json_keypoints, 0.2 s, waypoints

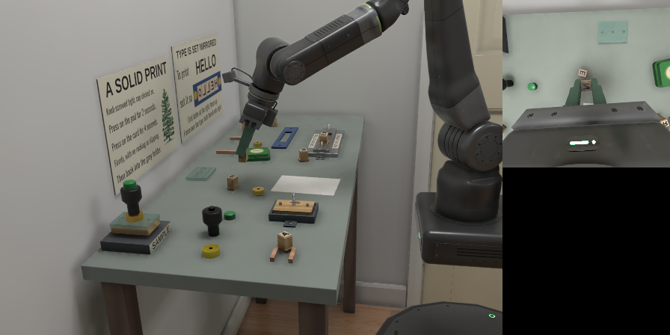R 584 159 98, 39 3 -92, 5 -100 -1, 19. Base. Camera 289 1219 441, 24 -91 -33, -97 -23 -6
{"arm": {"points": [536.8, 155.1, 208.6, 582.8, 178.2, 98.4, 584.9, 138.8, 98.1]}, "base": [0.0, 0.0, 0.000]}

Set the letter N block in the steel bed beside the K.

{"arm": {"points": [513.1, 113.1, 209.2, 562.4, 120.7, 98.7, 555.0, 85.9, 98.7]}, "base": [0.0, 0.1, 0.000]}
